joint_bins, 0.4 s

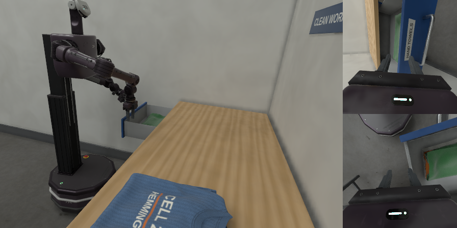R joints 79 18 -107 92 -70 -11 3, 418 -41 797, 0 -1 -100, 34 94 -1, 44. L joints -52 4 26 119 -39 -2 -78, 328 278 800, 82 -28 -50, -50 9 -86, 50. Torso joints 741. Base. Camera 834 -1377 1372, -9 93 -36, 99 12 7

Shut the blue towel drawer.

128 128 128 128 128 128 128 103 135 110 110 85 156 160 85 117 128 128 128 128
